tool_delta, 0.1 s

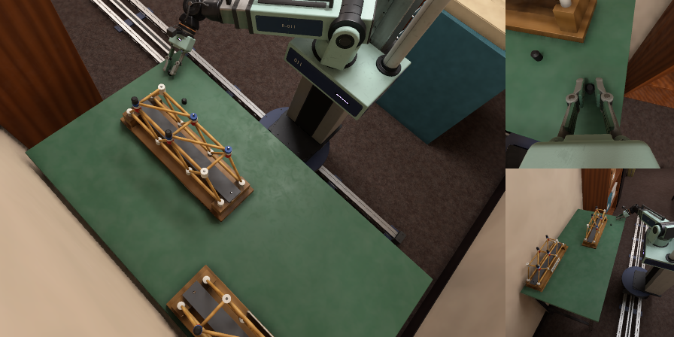R -178 990 783, -38 61 -70, -88 0 48, 17. Base. Camera 1012, 12 92 38, 99 -12 0

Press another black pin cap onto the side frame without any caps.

R504500497500500500483 B500500500
